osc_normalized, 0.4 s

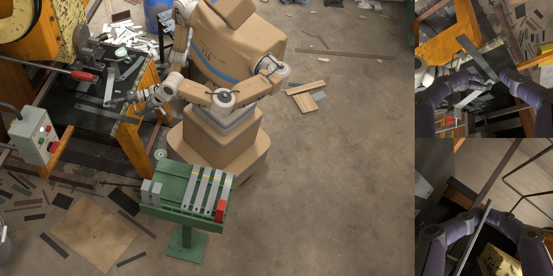R 508 -305 50, 86 -50 -6, 32 45 83, 0, tips 0 -7 145, 0 6 146. L 463 -62 178, 14 -46 -88, 99 10 11, 35, tips 0 26 146, 0 -26 146. Base. Camera 1111 885 1655, -42 -37 -83, -71 70 5

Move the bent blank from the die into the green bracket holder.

[0.025, 0.300, 0.035, -0.228, 0.120, 0.385, 1.00, 0.000, 0.000, 0.000, 0.000, 0.000, 0.000, 0.160, 0.220, 0.168, -0.074, -0.291, -0.209, 0.44, 0.000, 0.000, 0.000, 0.000, 0.000, 0.000, 0.000, 0.000, 0.000]
